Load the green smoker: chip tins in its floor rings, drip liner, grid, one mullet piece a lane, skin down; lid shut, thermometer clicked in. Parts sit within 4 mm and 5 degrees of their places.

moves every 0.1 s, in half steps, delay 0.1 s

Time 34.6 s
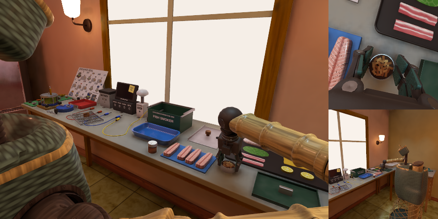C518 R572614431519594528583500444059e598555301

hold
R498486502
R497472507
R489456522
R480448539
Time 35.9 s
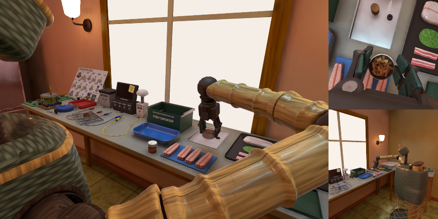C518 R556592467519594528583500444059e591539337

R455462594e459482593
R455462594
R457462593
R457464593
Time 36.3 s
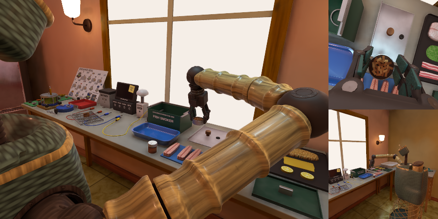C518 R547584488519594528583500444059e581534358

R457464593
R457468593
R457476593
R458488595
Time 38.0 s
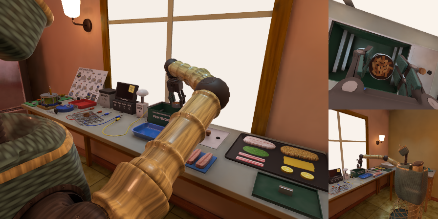C518 R523580541519594528583500444059e540536409

R500510498
R498526500
R500544500
R502558500
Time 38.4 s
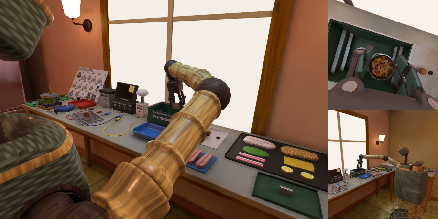C518 R523583541519594529583500444059e541537409

R502564500
R500568498
R500570500
R498566500
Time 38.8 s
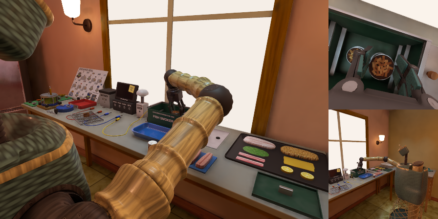C518 R523597541519594528583500444059e544543409

R498558500
R498546498
R500532498
R500520500
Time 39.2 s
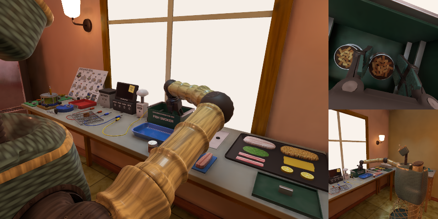C518 R523610541519594528583500444059e546549410

R500510500
R498504500
hold
hold
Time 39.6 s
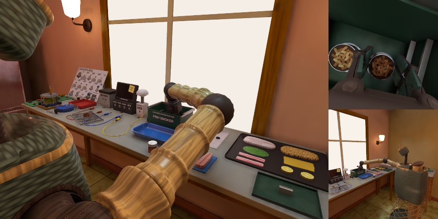C518 R523613541519594528583500444059e546550410

R500500500
hold
R500500500500500500507
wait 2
R500500498
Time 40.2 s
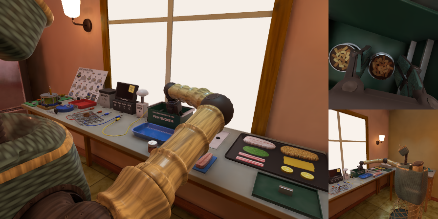C518 R523613541519594528583500444066e546550410

hold
R500498500
R500490500
R500478500
R498456500
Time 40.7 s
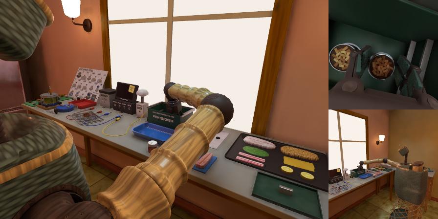C518 R523612541519594528583500444066e546550410

R498430500
R500408498
R501398496
R506406487500500500497
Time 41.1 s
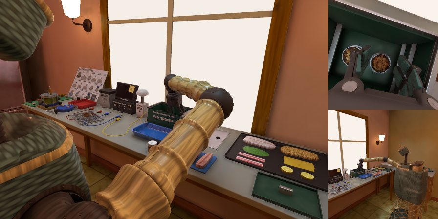C518 R523598541519594528583500444066e544544409

R518424469
R534446446502500500500
R547464424
R554476413502500498500e579484417
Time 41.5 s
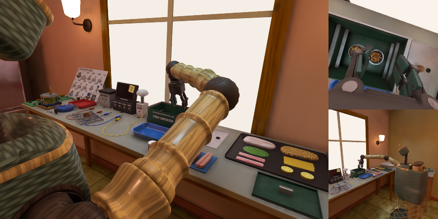C518 R527582534520594529583500444063e548535402

R555484409502498498500
R555488411502498498500
R559490408502500500500
R559496406502500500500
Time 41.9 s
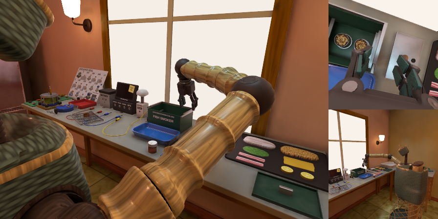C518 R538577515521593532583500445063e564531383

R559506406502500498500
R557516407502500498500
R555522409
R557524410500500500500e552524405
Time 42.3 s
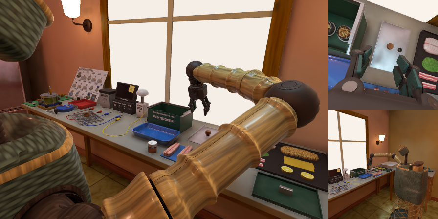C518 R551578495522591534583500445063e578531362

R555524411502498498500
R557526408
R555524409502500498500
R555524411
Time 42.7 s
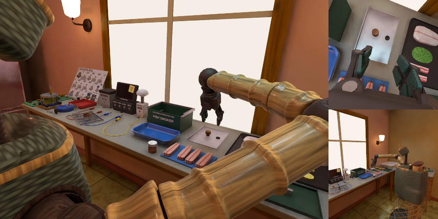C518 R563583475523590536584500446063e589536341

R555526411502500500500
R555524411e527540397
R555524409502500498500e521544400
R555524411502498498500
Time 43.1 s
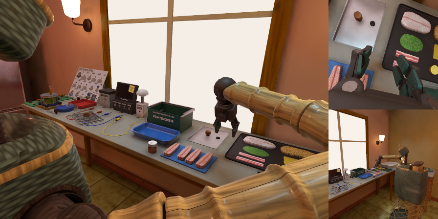C518 R575589455524589538584501446063e595543318

R555522411502500498500
R555522409502500498500
R553524411502500498500
R553524411502500498500
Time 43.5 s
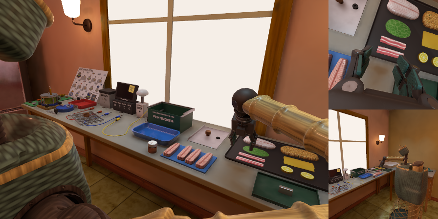C518 R588594436525588540584500446063e597552295

R555524411502500498500
R555524411502500498500
R553524411502498500500
R552522413502498500500
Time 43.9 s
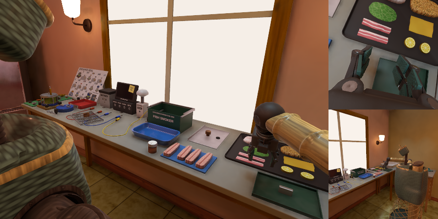C518 R600600416527587542585500447063e595562273

R549520420502500498500
R539516437
R526512458
R513506476
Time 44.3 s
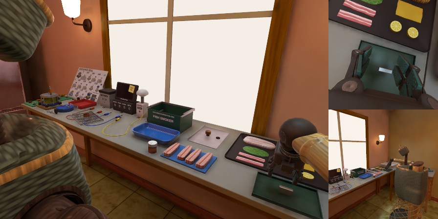C518 R610604399527586544585500447063e590572255

hold
hold
hold
R500502500502500500495
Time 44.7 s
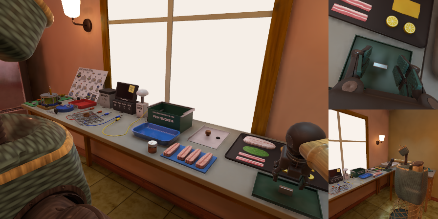C518 R612605396527586543585500447063e589574252

R500504500
R500510500
R501516504
R498522502
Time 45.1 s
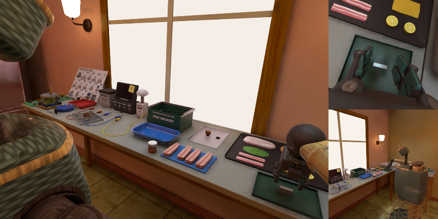C518 R612606396527586544585500447058e588574252

R498522500
R498520500
R500518500
R500512500
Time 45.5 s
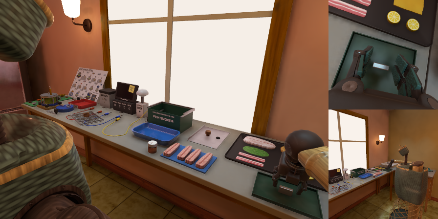C518 R612611396527586544585501447058e588575251

R500506500
R498502500
hold
R498498500500500498480
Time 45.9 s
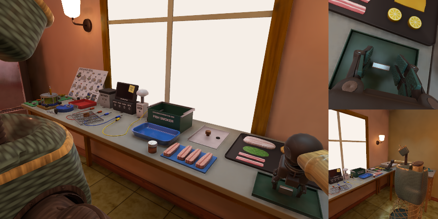C518 R612613396527586544585500447058e588576251

hold
hold
hold
hold
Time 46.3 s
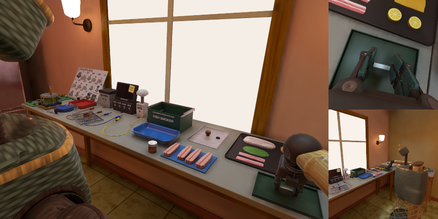C518 R612613396528585544585500447041e588576251

R500498500500500500495
hold
hold
hold
R498486500
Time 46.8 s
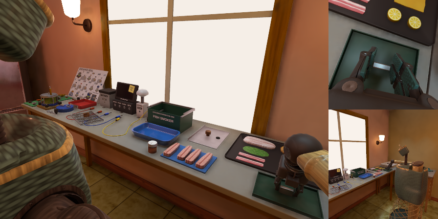C518 R612613396528585544585500447041e588576251

R498470500
R498450500
R498440500
R498446500
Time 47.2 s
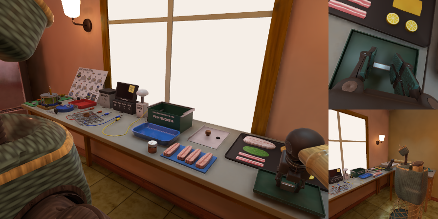C518 R612607396528585544585500447041e588575251

R498460500
R498480500
hold
hold
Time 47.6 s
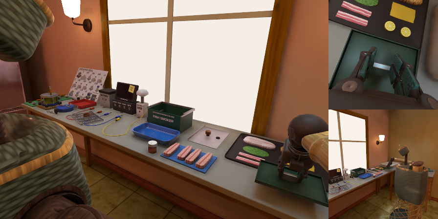C518 R612599396527585544585500447041e589573253

B500500501
B500500509
B500500523
R499498504 B500500538
R497498507 B500500551
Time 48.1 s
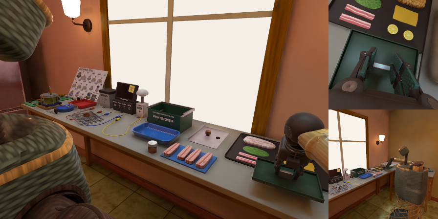C518 R610599401526585545587500450041e591573258

R495498505 B500500561
R495498505 B500500568
R494498503500498500500 B500500570
B500500569
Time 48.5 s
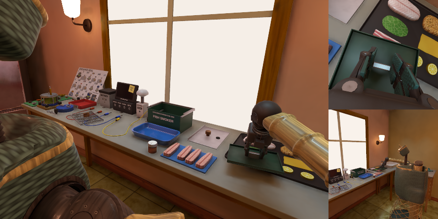C518 R593599435518585549594500466041e600572291

B500500564
B500500555
B500500542
B500500528
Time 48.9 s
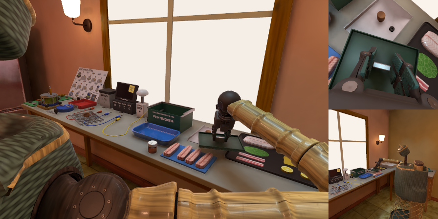C518 R568599468508586551599500485041e602572327

R499496496 B500500513
R503496495
R503498495
R500498498500502500500
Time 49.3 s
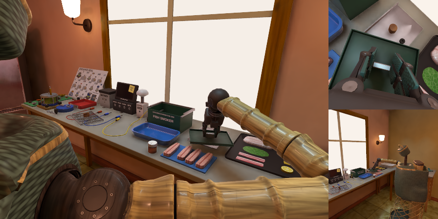C518 R560599475505585552600500491041e602573336

R496498501
hold
hold
hold
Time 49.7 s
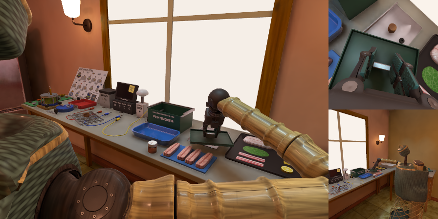C518 R561599475505585552599500490041e602573336

hold
hold
R493488507500502500500
R488474516500504500500
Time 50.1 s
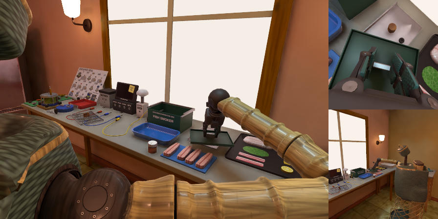C518 R561599475505585552599500489041e602573336

R478454528500508500500
R469436539500512500500
R463424548500514498500
R460420555500516498500
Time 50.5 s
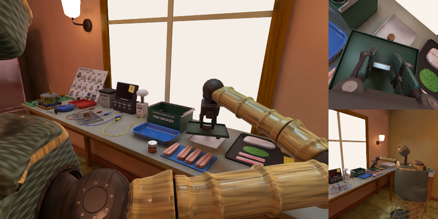C518 R556588482509586551598500482041e601566344

R454430559502516500500
R451444566502516500500
R448468573502516500500
R443490579500516500500
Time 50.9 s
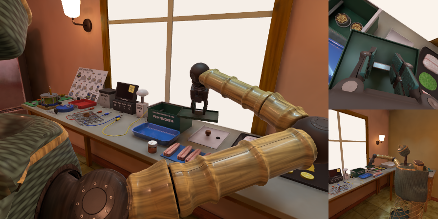C518 R546574495515585550596500470041e596552362

R438504586500516498500e456462600
R436508586502516498500
R436510586502516500500
R438508586502514500500
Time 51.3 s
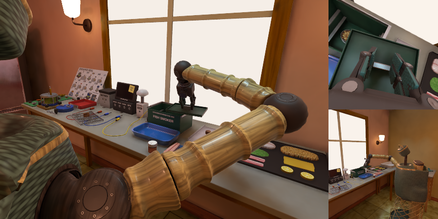C518 R533575514522586547591499459041e586542383

R438510586502514500500
R438512584502516500500
R441508580500516500500
R448508571500512500500
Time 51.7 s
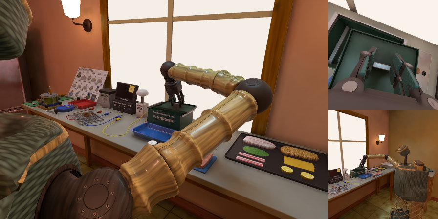C518 R520578533527586544585500448041e572536404

R463504550502508500500
R478502530502506500500
R492500511
hold
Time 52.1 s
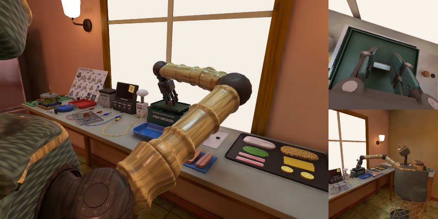C518 R513579543530585542582500443041e561533416

hold
hold
hold
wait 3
R500500502
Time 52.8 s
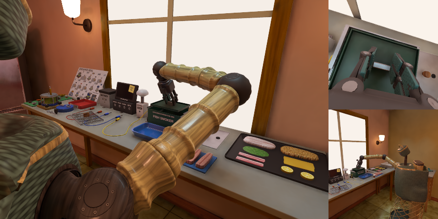C518 R513579543530585543582500443041e560533417

R501504506
R501512510
R502522512502498500500
R500538510
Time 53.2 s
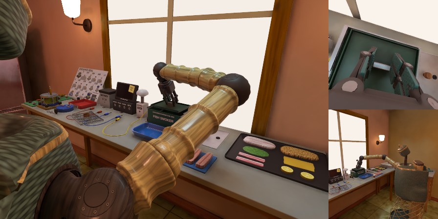C518 R514581544530585543582500443041e560534418

R499552506e505528509
R499562504
R500564502
R500558498
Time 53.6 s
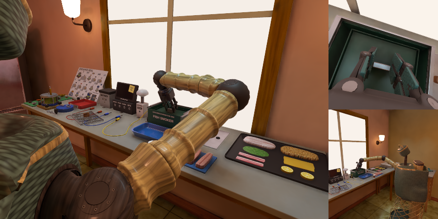C518 R514593546530585543583500444041e561539419

R498548498
R498536498
R498524498
R500512498
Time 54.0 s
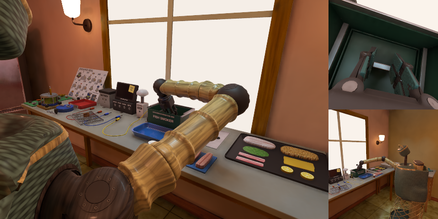C518 R514603546530585544583500444041e562543420

R498506500
R498502500
hold
hold
R500502500502500500517
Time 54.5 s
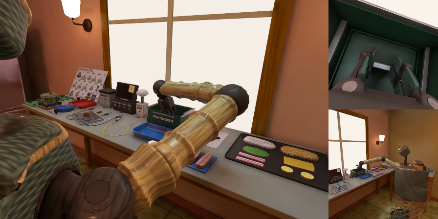C518 R514604546530585543583500444041e562544420

hold
hold
hold
R498490500
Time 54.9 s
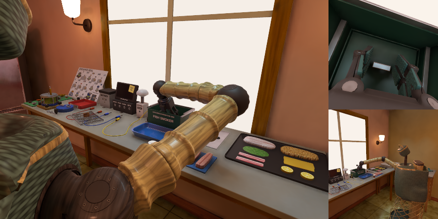C518 R514605546530585544583500444058e562544420

R498478500
R498456500
R500430498
R492416499
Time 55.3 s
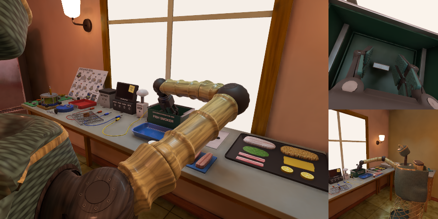C518 R514600546530585544583500444058e562542420

R476418502500496500500e486474502
R453438507500488500505
R429462513502482498500
R407482514502476498500
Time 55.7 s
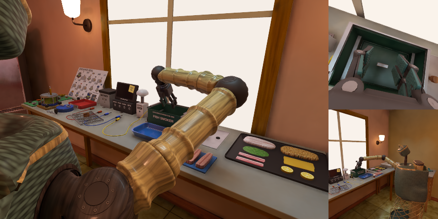C518 R509584546528585545585500447059e559536420

R395492514504474499500
R391498514504472499500
R391500516504472499500
R391500516504472499500e461506534
